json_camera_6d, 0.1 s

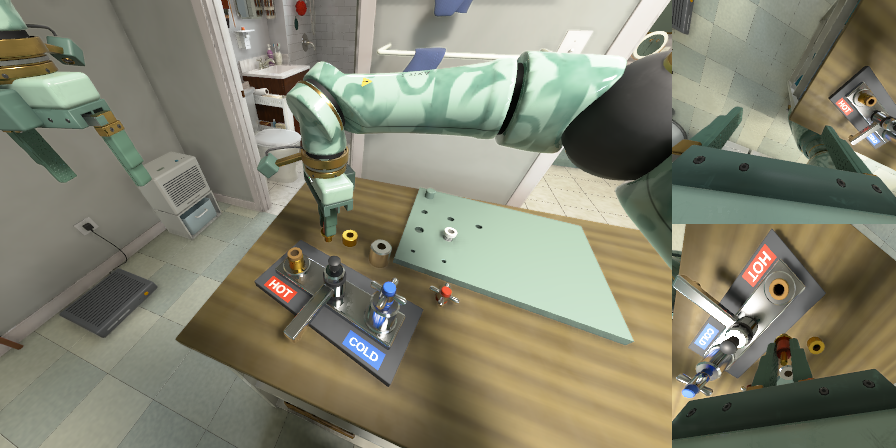R -16 2 428, 0 72 69, -37 -64 67, 18. L -339 -72 323, 0 73 68, 100 6 -6, 110. Base. Camera 441, 0 -73 -69
{"right": {"position": [-0.016, 0.002, 0.428], "rotation": [-0.930, 0.255, -0.265, -0.368, -0.641, 0.674], "gripper": 0.018}, "left": {"position": [-0.339, -0.072, 0.323], "rotation": [0.083, -0.683, 0.726, 0.997, 0.056, -0.061], "gripper": 0.110}, "base": [0.000, 0.000, 0.000]}

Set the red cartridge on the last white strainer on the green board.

{"right": {"position": [0.036, -0.004, 0.440], "rotation": [-0.947, 0.221, -0.234, -0.322, -0.646, 0.692], "gripper": 0.000}, "left": {"position": [-0.339, -0.072, 0.323], "rotation": [0.083, -0.683, 0.726, 0.997, 0.057, -0.060], "gripper": 0.110}, "base": [0.000, 0.000, 0.000]}
